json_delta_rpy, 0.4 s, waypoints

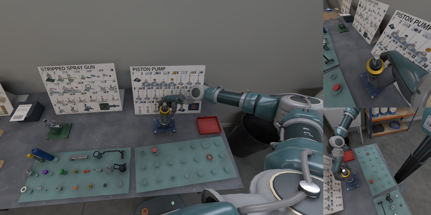R 516 -147 147, -23 43 -87, 90 44 -2, 51, tips 15 13 124, 24 80 125, 6 80 126, -10 40 66, -21 39 59. Base. Head -15 55. Camera 123 -24 783, 55 -15 -82, -26 -97 0

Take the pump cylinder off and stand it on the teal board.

{"arm": {"position": {"x": -3.2, "y": 2.3, "z": 1.6}, "rotation": {"roll": 0.3, "pitch": -0.1, "yaw": -27.8}, "grip": 0.53, "thumb": {"thumb_x": 0.1, "thumb_y": 0.1, "thumb_z": 0.0}, "index": {"index_x": -0.5, "index_y": 0.4, "index_z": 0.0}, "middle": {"middle_x": 0.0, "middle_y": 0.2, "middle_z": 0.0}, "ring": {"ring_x": 0.2, "ring_y": -0.4, "ring_z": -0.7}, "little": {"little_x": -0.5, "little_y": 0.0, "little_z": -0.6}}, "base": {"forward": -0.1, "left": 0.0, "turn_left": 0.0}, "head": {"pan": 0.1, "tilt": 0.0}}
